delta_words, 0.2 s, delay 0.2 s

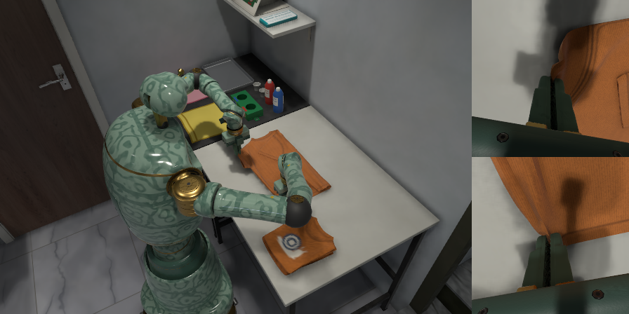R 117 1157 907, 0 100 0, 90 0 44, 3. L -84 1119 1159, -1 100 0, 90 1 44, 3. Base. Camera 1990, -6 70 71, 100 8 0

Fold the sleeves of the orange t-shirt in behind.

R right 8 up 9 away 3 tipaway 0 close 1 L right 28 up 30 away 14 tipaway 0 close 3 B500500500
